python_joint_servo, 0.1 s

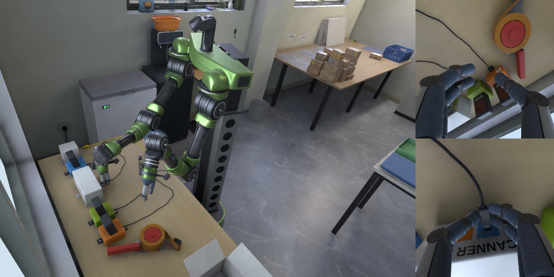R joints -41 50 45 -34 -111 -69, 595 154 852, 0 6 -100, -20 98 6, 10, tips 0 -14 144, 12 13 146, -12 14 146. L joints 23 12 139 -24 -107 -158, 434 423 1001, 12 7 -99, 49 86 12, 30, tips 0 24 145, 12 -23 147, -12 -23 147. Torso joints 551. Base. Camera 600 1173 1906, -39 -70 -60, -91 40 13
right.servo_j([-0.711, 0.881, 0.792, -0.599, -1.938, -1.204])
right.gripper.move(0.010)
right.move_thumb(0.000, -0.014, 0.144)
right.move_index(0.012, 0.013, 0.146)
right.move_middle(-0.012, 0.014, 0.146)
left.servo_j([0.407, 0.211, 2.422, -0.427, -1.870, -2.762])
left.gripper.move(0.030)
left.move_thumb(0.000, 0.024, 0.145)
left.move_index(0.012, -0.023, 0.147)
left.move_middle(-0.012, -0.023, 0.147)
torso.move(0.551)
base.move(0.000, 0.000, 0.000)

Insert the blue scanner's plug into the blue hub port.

right.servo_j([-0.708, 0.903, 0.750, -0.605, -1.906, -1.208])
right.gripper.move(0.000)
right.move_thumb(0.000, 0.013, 0.129)
right.move_index(0.012, -0.011, 0.134)
right.move_middle(-0.012, -0.008, 0.136)
left.move_thumb(0.000, 0.024, 0.146)
left.move_index(0.012, -0.023, 0.146)
left.move_middle(-0.012, -0.023, 0.146)
